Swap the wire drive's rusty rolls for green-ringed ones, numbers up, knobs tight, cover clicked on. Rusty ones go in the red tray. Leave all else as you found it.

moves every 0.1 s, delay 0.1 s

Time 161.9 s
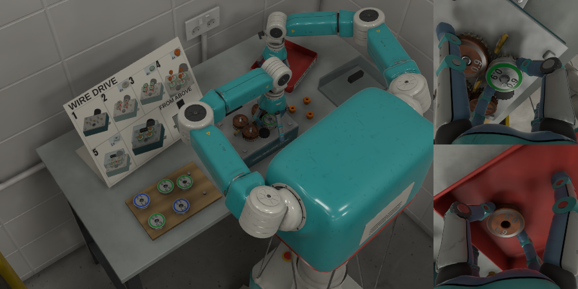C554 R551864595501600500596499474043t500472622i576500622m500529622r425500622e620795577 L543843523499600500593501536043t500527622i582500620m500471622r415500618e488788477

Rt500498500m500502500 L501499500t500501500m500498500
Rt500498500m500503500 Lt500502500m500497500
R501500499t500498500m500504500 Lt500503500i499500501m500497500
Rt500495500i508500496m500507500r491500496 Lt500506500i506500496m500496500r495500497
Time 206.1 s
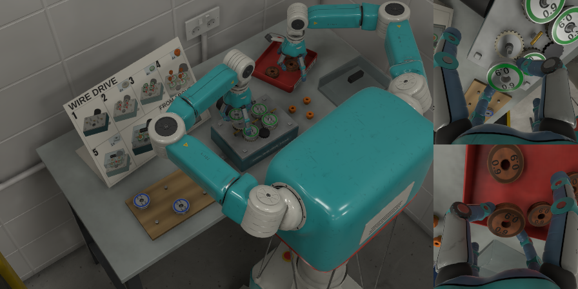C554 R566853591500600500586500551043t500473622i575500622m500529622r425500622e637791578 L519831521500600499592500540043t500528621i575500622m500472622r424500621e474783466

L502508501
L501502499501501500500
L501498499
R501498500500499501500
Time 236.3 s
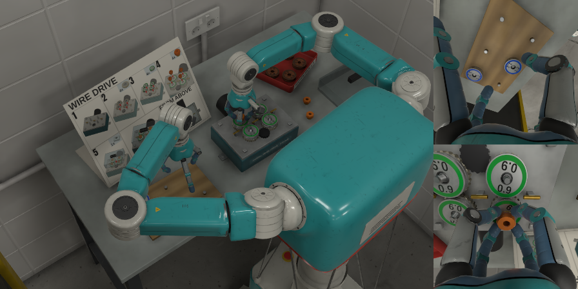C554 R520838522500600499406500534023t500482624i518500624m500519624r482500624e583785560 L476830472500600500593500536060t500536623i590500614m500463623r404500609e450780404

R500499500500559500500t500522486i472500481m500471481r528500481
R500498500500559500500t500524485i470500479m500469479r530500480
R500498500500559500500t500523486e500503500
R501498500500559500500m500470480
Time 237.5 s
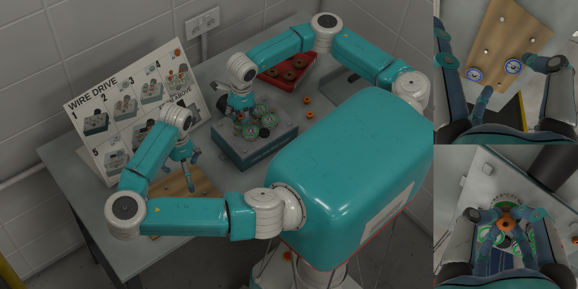C554 R520838523500600500598500519020t500484623i517500623m500517623r483500622e583785560 L476830472500600500593500536060t500536623i590500614m500463623r404500609e450780404

R502498500500559500500e500504500
R501498500500559500500
R501498499500560500500
R501498499500559500500
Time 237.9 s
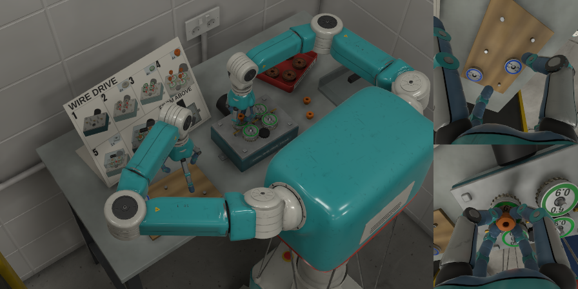C554 R520838523500600500577500437020t500484623i517500623m500517623r483500622e583786560 L476830472500600500593500536060t500536623i590500614m500463623r404500609e450780404

R501498499500558500500
R501498499500559500500
R501498499500559500500
R501498499499559500500
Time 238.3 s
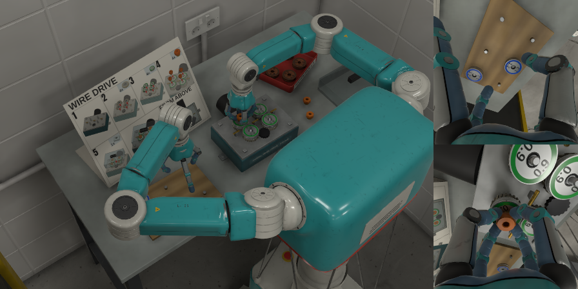C554 R520838523500600501502501400020t500484623i517500623m500517623r483500622e583786560 L476830472500600500593500536060t500536623i590500614m500463623r404500609e450780404

R501498499499559500500
R501498499500555500500
R501498499500534500500
R500498499500513500500
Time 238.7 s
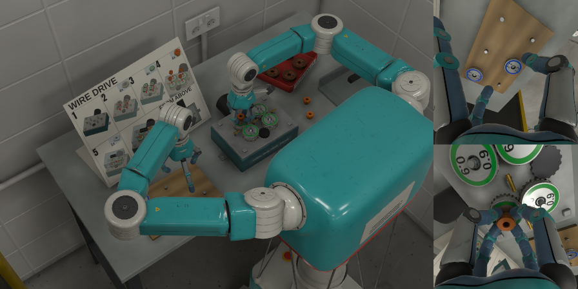C554 R520838523500600500435500424020t500484623i517500623m500517623r483500622e583786560 L476830472500600500593500536060t500536623i590500614m500463623r404500609e450780404

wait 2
R500498499500500500500
hold
Rt500512494i484500492m500483492r516500492
R501498499500499500500t500499500i499500500m500499500r501500500
R501498499500492500500t500499500i501500500m500501500r499500500
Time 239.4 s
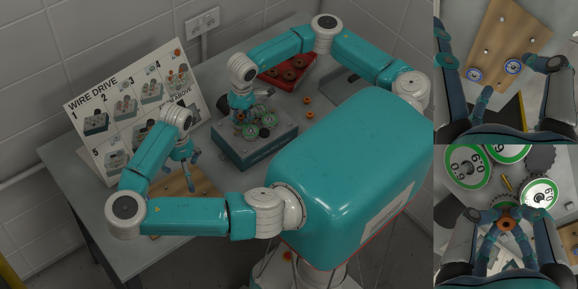C554 R520838523500600500434500425020t500484623i517500623m500517623r483500622e583786560 L476830472500600500593500536060t500536623i590500614m500463623r404500609e450780404

R501498499500483500500t500498500i502500500m500502500r498500500
R501499500500469500500t500497499i503500499m500503499r497500499
R500499500500454500500t500494499i506500499m500506499r494500499
R500498499500445500500t500494500i505500500r494500500
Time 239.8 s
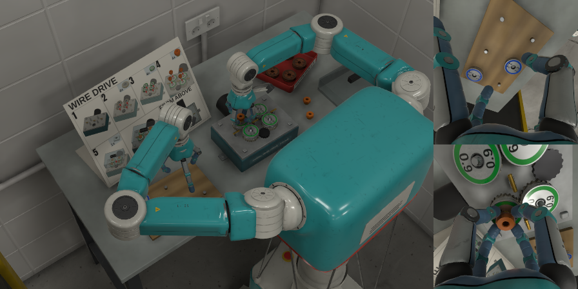C554 R520838523500600500463500407028t500480623i520500623m500521623r479500623e583786560 L476830472500600500593500536060t500536623i590500614m500463623r404500609e450780404

R501498499500442500500t500496500m500503500r497500500
R501499499500441501500t500499500
R501499500500441501500
R501499500501441500500
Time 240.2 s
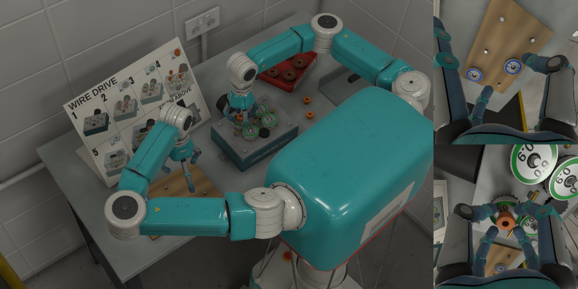C554 R520838523500600500546500411036t500475623i524500623m500525623r475500623e583786560 L476830472500600500593500536060t500536623i590500614m500463623r404500609e450780404

R501498499501441500500
R500498499500441500500
R500498499500442500500
R501499499500441500500
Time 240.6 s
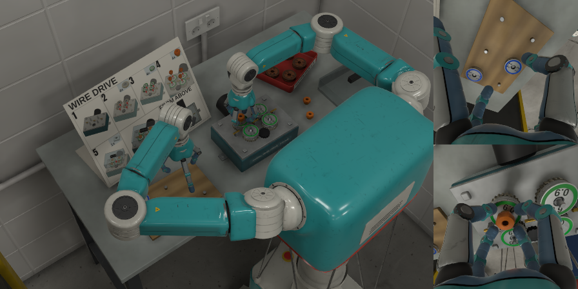C554 R520838523500600500597500478036t500475623i524500623m500525623r475500623e582785559 L476830472500600500593500536060t500536623i590500614m500463623r404500609e450780404

R501499499500441501500
R501498500500441501500
R501498500500440500500
R500498499500441500500
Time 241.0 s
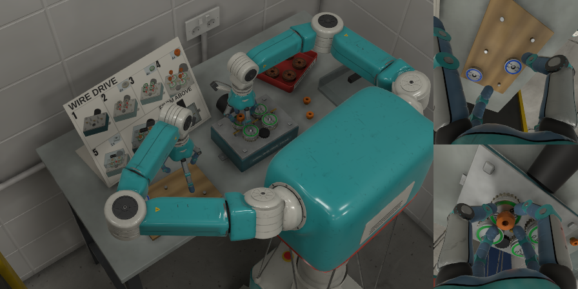C554 R520838523500600500580500560036t500475623i524500623m500525623r475500623e583785560 L476830472500600500593500536060t500536623i590500614m500463623r404500609e450780404

R500499499500441500500
R500499499500442500500
R501499500500441500500
R501498500500440500500
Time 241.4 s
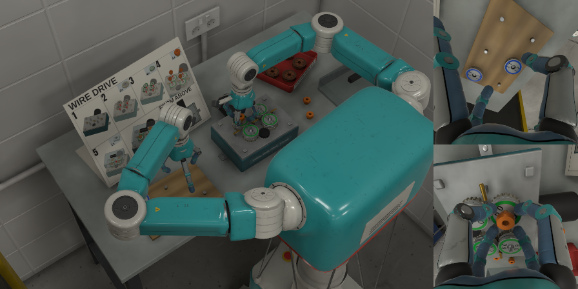C554 R520838523500600500506500600036t500475623i524500623m500525623r475500623e583785560 L476830472500600500593500536060t500536623i590500614m500463623r404500609e450780404

R501498500500441501500
R500498499500441501500
R500499499500441500500
R500499499501441500500
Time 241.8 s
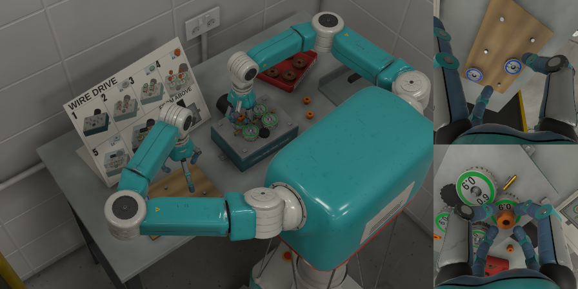C554 R520838523500600499427500568036t500475623i524500623m500525623r475500623e583785560 L476830472500600500593500536060t500536623i590500614m500463623r404500609e450780404

R501498499501441500500
R501498499500441500500
R501499500500441500500
R500499500500454500500
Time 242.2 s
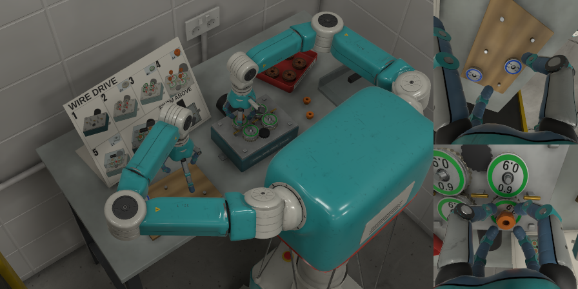C554 R520838522500600500401500488036t500475623i524500623m500525623r475500623e583785560 L476830472500600500593500536060t500536623i590500614m500463623r404500609e450780404

R500499499500478500500
R501498499500494500500
hold
hold
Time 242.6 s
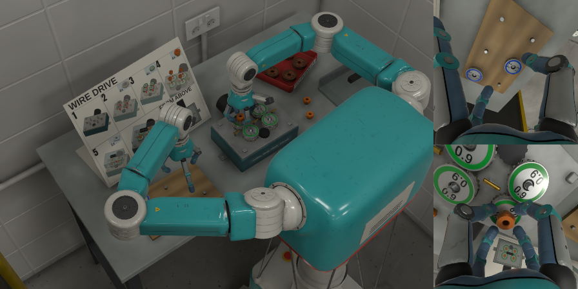C554 R520838523500600500409500459036t500475623i524500623m500525623r475500623e583785560 L476830472500600500593500536060t500536623i590500614m500463623r404500609e450780404

R500499499500501500500t500505500i496500500m500496500r504500500
R500500499500503500500
R501500499500512500500t500505500i495500500m500496500
R501499500500523500500t500505500i495500500m500496500r504500500
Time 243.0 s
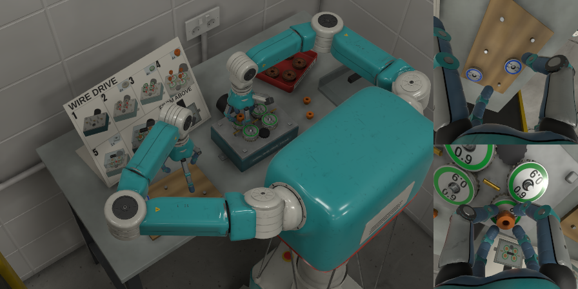C554 R520838523500600500407500462029t500479623i521500623m500522623r478500623e583785560 L476830472500600500593500536060t500536623i590500614m500463623r404500609e450780404

R501498500500539500500t500505500i495500500m500496500
R500499500500552500500t500505500i495500500m500496500r504500500
R500499499500558500500t500499500i500500499m500501500r504500501
R500499500500559500500t500505498i493500497m500494498r505500498
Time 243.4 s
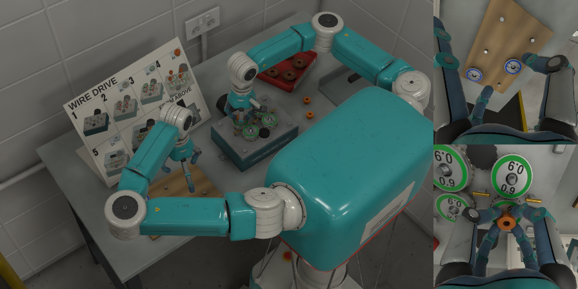C554 R520838523500600499403500523024t500482624i519500624m500519623r481500623e583784560 L476830472500600500593500536060t500536623i590500614m500463623r404500609e450780404

R500499500500559500500t500514493i481500490m500481491r517500491
R500499500500559500500t500518490i476500486m500477487r521500487e500504500
R500499500500558500500t500519489i474500485m500476486r523500486
R500498500500559500500t500521487i472500482m500474483r525500483
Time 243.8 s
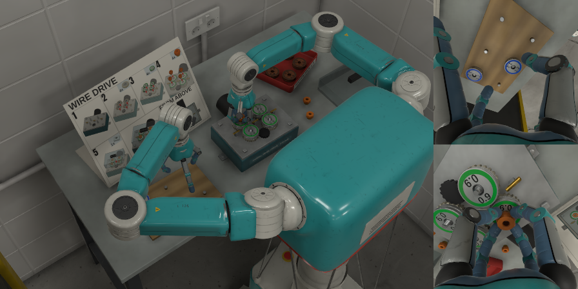C554 R520838522500600500455500589021t500484623i517500623m500518622r483500622e583785560 L476830472500600500593500536060t500536623i590500614m500463623r404500609e450780404

R500498500500560500500t500522486i470500480m500471481r528500481
R501498500500560500500
R501498500500559500500
R501498500500558500500
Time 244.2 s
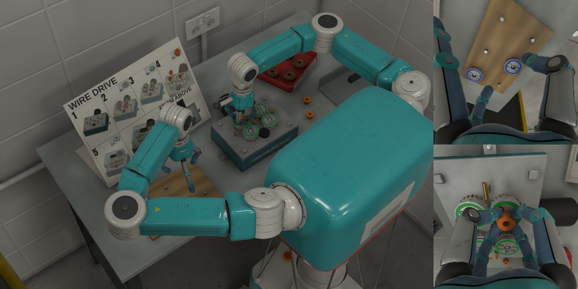C554 R520838522500600500539500592020t500484623i517500623m500517622r483500622e583785560 L476830472500600500593500536060t500536623i590500614m500463623r404500609e450780404

R501498500500559500500
R501498500500559499500
R501498500500559499500
R501498500500559500500
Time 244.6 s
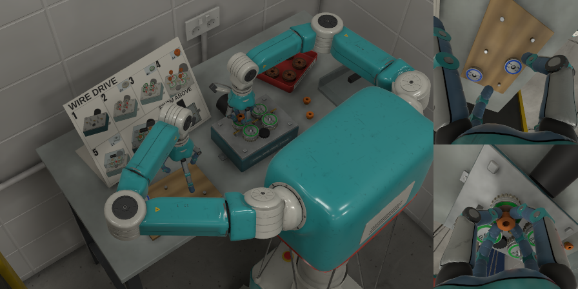C554 R520838522500600500596500529020t500484623i517500623m500517622r483500622e583785560 L476830472500600500593500536060t500536623i590500614m500463623r404500609e450780404

R501498500500559500500
R501498500500559500500t500519489i473499484m500475485r524499485e500504500
R501498500500559500500t500521488i472499482m500473483r526499483
R501498500500559500500t500522486i470499480m500471481r528499481
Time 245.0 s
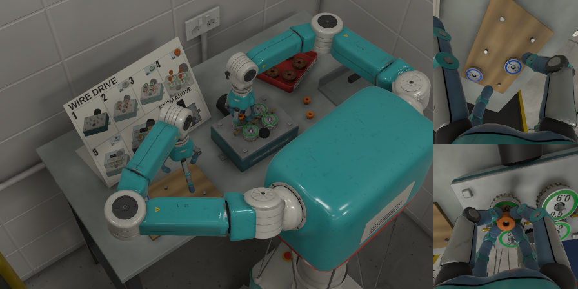C554 R520838523500600500584500446020t500484623i517500623m500518622r483500622e583786560 L476830472500600500593500536060t500536623i590500614m500463623r404500609e450780404

R501498499500560500500i470499480r528499481
R502498498499557500500t500521487i470499480r528499481
R501498498500544500500
R501498498500530499500
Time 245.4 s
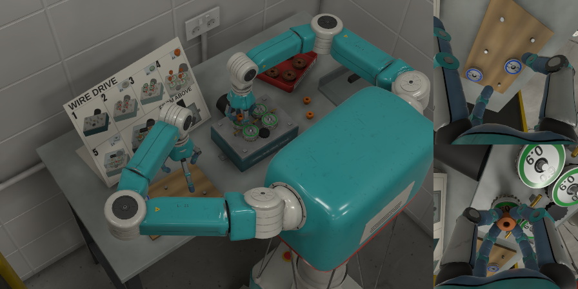C554 R520838523500600500518500402020t500485622i516500622m500518623r483500622e583786560 L476830472500600500593500536060t500536623i590500614m500463623r404500609e450780404

R501498499500494500500
hold
Rm501469480
hold
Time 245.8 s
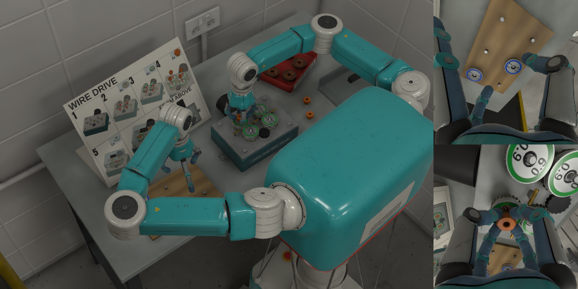C554 R520838523500600500518500402020t500485622i516500622m500518623r483500622e583786560 L476830472500600500593500536060t500536623i590500614m500463623r404500609e450780404

hold
Rt500515492i478500488m500477487r521500488
R501497499t500504498i493500497m500493497r507500497
R501496499t500499500i501500500m500501500r499500500
R501495499t500498500i502500500m500502500r498500500
R501495499t500497500i503500500m500503500r497500500
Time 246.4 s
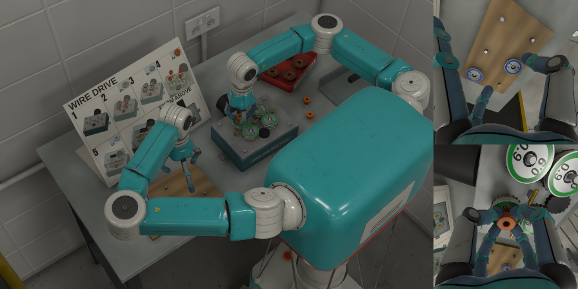C554 R520838523500600500518500402024t500483623i518500623m500520623r481500623e583786560 L476830472500600500593500536060t500536623i590500614m500463623r404500609e450780404

R501494499t500496500i504500500m500504500r497500500
R501486501t500494500i506500500m500505500r494500500
R501477506500497500500t500495500m500503500r496500500
R503481523500483500500
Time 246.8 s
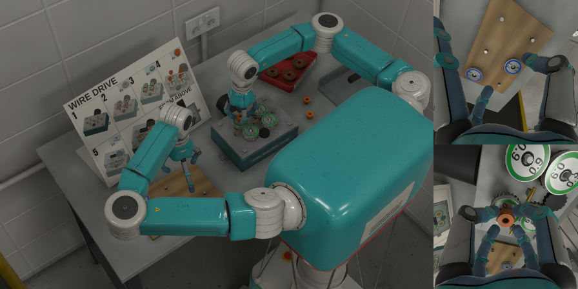C554 R520834523500600500519500402033t500477623i523500623m500524623r477500623e583783560 L476830472500600500593500536060t500536623i590500614m500463623r404500609e450780404

R505492540500466500500
R506498548500455500500t500499500
R506498548500450501500
R506500548500447501500
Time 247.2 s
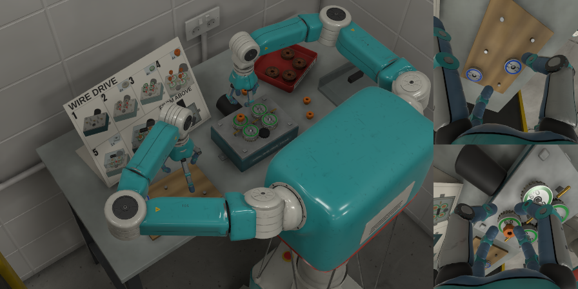C554 R522830540500600500564500424036t500475623i525500623m500525623r475500623e591782566 L476830472500600500593500536060t500536623i590500614m500463623r404500609e450780404

R506503549500446500500
R506509547501447500500
R506516543501447501500
R505526536501447501500
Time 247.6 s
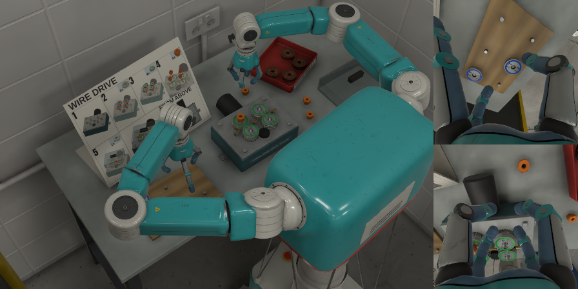C554 R524834561500600499600500491037t500475623i525500623m500525623r475500623e597785569 L476830472500600500593500536060t500536623i590500614m500463623r404500609e450780404

R504535528501447500500
R502538518501446500500
R501534509500447500500
R501526503500452500500
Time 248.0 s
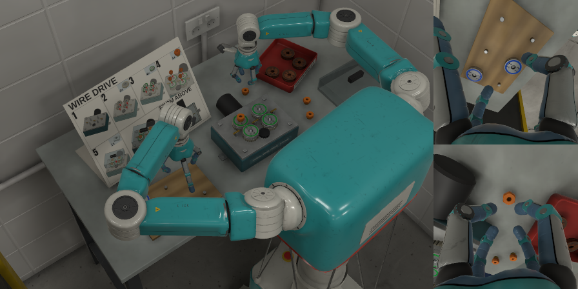C554 R526849571501600500577500564037t500475623i525500623m500525623r475500623e598792570 L476830472500600500593500536060t500536623i590500614m500463623r404500609e450780404

R500516500500460501500
R500508499500476501500
R501502499501491500500
hold
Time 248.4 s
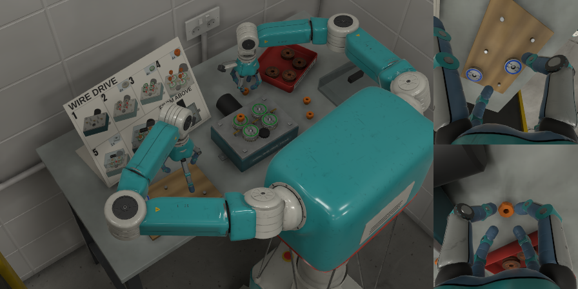C554 R526855572500600499539500592037t500475623i525500623m500525623r475500623e598794569 L476830472500600500593500536060t500536623i590500614m500463623r404500609e450780404

hold
hold
hold
R500505500
R500512500
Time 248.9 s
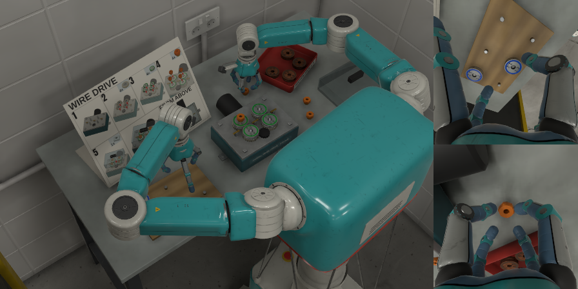C554 R526856572501600500538500592037t500475623i525500623m500525623r475500623e598795569 L476830472500600500593500536060t500536623i590500614m500463623r404500609e450780404

R500517499
R500516499
R501509499
hold
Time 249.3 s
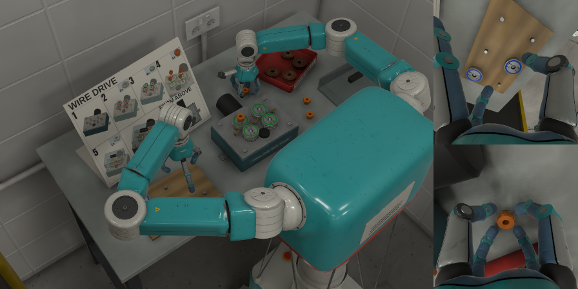C554 R526863572501600500538500592037t500475623i525500623m500525623r475500623e597798568 L476830472500600500593500536060t500536623i590500614m500463623r404500609e450780404

hold
hold
R500498500500499500500t500505500i495500500m500495500r504500500
R500498500500498500500
R500498499500498500500t500505500i495500500m500495500r504500500
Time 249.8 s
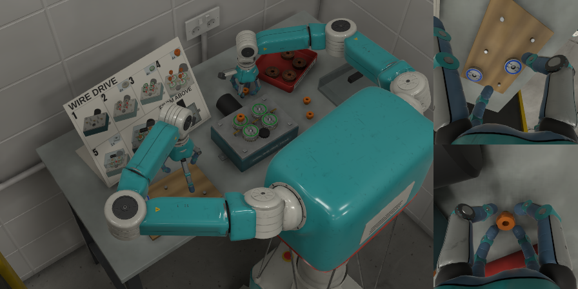C554 R526863572501600500537500593030t500478623i522500623m500522623r478500623e597798568 L476830472500600500593500536060t500536623i590500614m500463623r404500609e450780404

R501499499500498500500t500505500i495500500m500495500r504500500
R501499499500498500500t500505500i495500500m500495500r504500500
R501499499500498500500t500503500i495500500m500499500r504500500
R501499500500498500500t500504498i495500497m500494497r504500498
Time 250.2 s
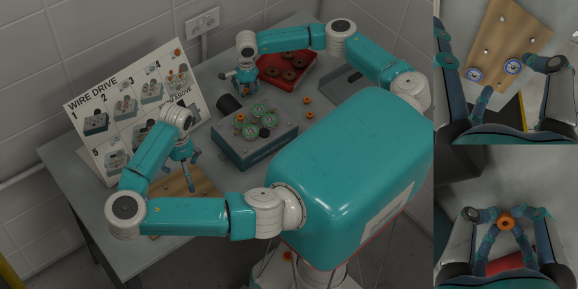C554 R526863572501600500534500594024t500482624i518500624m500519624r480500623e597798568 L476830472500600500593500536060t500536623i590500614m500463623r404500609e450780404

R501497500500498500500t500511494i484500491m500482491r515500492
R501486500500497500500t500518489i475500484m500473484r525500485
R500471498500494501500t500520488i473500483m500471481r528500483
R500458496500480501500t500518489i475500484
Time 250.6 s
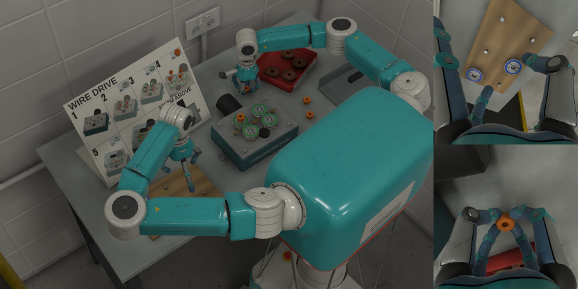C554 R526857572500600500529500596020t500485622i515500622m500518623r481500622e598795569 L476830472500600500593500536060t500536623i590500614m500463623r404500609e450780404

R501451492500464500500t500517490i476500485m500471481
R501450484500457500500r528500483
R502454476500456500500
R502462465500456500500
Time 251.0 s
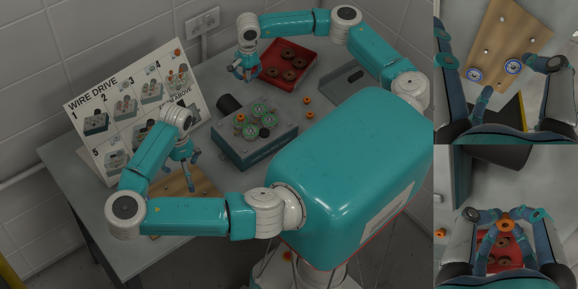C554 R526837566500600500472500596020t500485622i515500622m500518623r481500622e599785570 L476830472500600500593500536060t500536623i590500614m500463623r404500609e450780404

R502471457500456500500
R502482451500456500500
R503491448500456500500
R503496447500456500500
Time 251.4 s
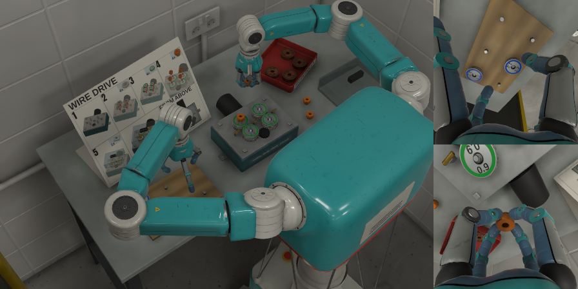C554 R527829546500600500419500558020t500485622i515500622m500518623r481500622e596781568 L476830472500600500593500536060t500536623i590500614m500463623r404500609e450780404

R503498447500457500500
R503499446500456500500i476501485m499471481r528501482
R503499447500456500500i476501485m499470481r528501482
R502501453500456500500t500517491i476501486m499470481r528501482
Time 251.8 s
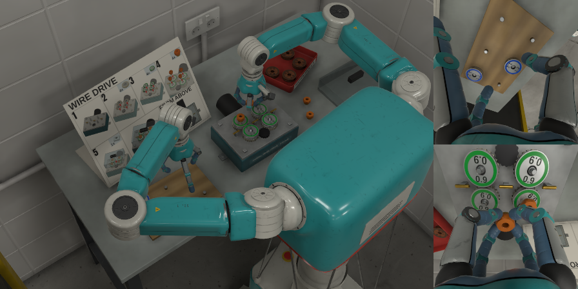C554 R527829523500600500400500497020t500485622i515500622m500518623r481500622e588781564 L476830472500600500593500536060t500536623i590500614m500463623r404500609e450780404

R502504461500457500500i477501486m498470481r528501482
R501509476500461500500i476501486m498470481r528501483
R501511489500467500500i476501485m498470481r528501482
R501508497500481500500i476502485m498470481r528502482
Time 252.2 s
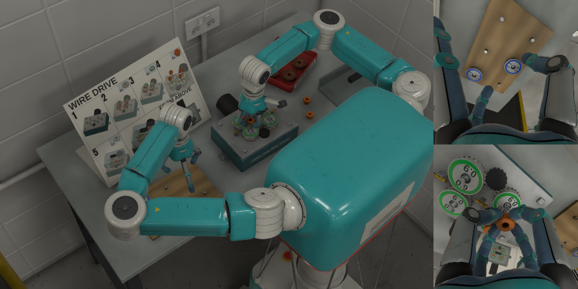C554 R528833512500600500418500443020t500485622i515500622m500518623r481500622e583783560 L476830472500600500593500536060t500536623i590500614m500463623r404500609e450780404

Ri476502485m498470481r528502482
Ri476502485m498470481r528502482
R501498499500500500500i476502485m498470480r528502482
R501499500i476502485m498470480r528502482
R501501500500502500500i477502486m498470481r528502482
